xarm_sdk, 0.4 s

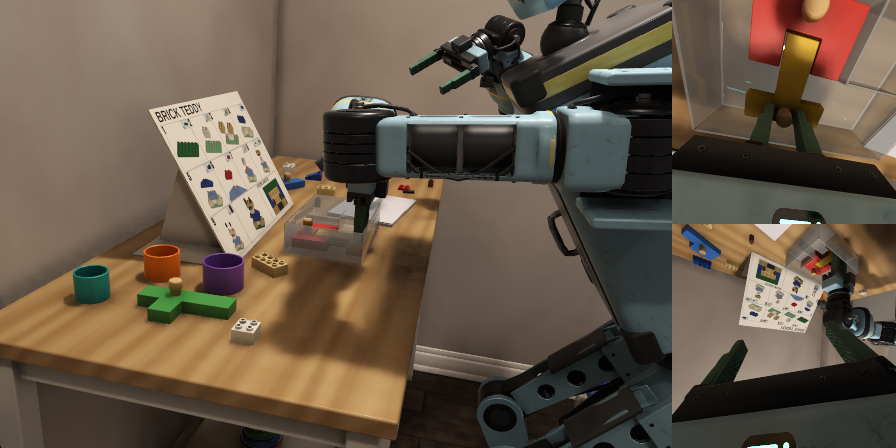R 356 -338 329, 73 46 -51, -64 73 -25, 110. L 442 -78 38, 0 -1 -100, 0 -100 1, 29. Base. Camera 289 954 395, 18 -93 -32, -97 -22 7
right.set_servo_cartesian([355.7, -338.1, 328.8, -153.7, 55.1, -116.9])
right.set_gripper_position(850)
left.set_servo_cartesian([442.5, -77.5, 37.9, 179.4, -0.3, -0.3])
left.set_gripper_position(221)
base.move(0.0, 0.0, 0.0)

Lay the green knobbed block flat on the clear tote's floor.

left.set_servo_cartesian([456.5, -57.0, 102.7, 179.9, -0.3, 3.7])
left.set_gripper_position(321)
base.move(-0.1, 0.1, 0.0)
